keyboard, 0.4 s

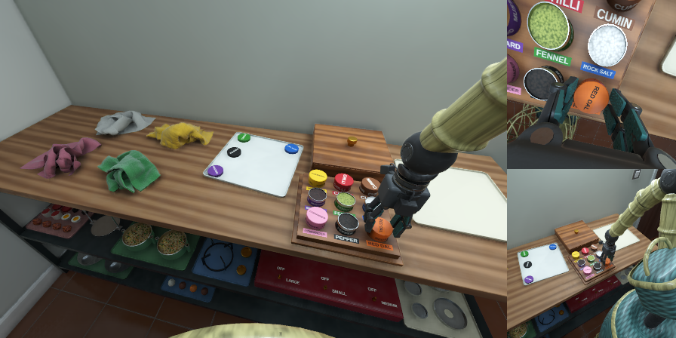R 337 492 347, 0 100 0, 97 0 -24, 56. Base. Head 1 41. Camera 1382, 0 66 75, 100 0 0

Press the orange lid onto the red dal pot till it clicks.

> f6 x9
